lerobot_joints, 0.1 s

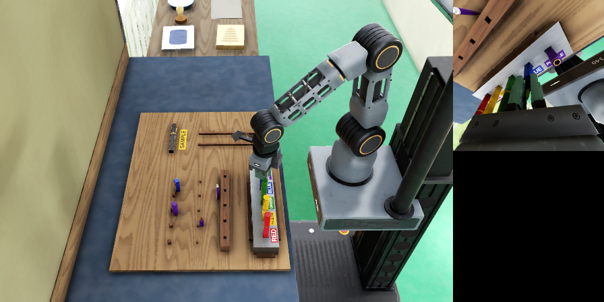R joints -22 -1 126 0 55 51, 364 123 124, 0 0 -100, -49 -87 0, 11. Torso joints 500. Base. Camera 466 934 1088, 0 -68 -73, -100 0 -1
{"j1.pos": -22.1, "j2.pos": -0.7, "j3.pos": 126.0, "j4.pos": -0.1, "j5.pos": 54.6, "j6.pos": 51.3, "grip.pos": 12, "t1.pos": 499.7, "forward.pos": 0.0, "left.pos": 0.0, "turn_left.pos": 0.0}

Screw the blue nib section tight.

{"j1.pos": -22.1, "j2.pos": -0.6, "j3.pos": 125.9, "j4.pos": -0.3, "j5.pos": 54.5, "j6.pos": 80.9, "grip.pos": 8, "t1.pos": 499.7, "forward.pos": 0.0, "left.pos": 0.0, "turn_left.pos": 0.0}
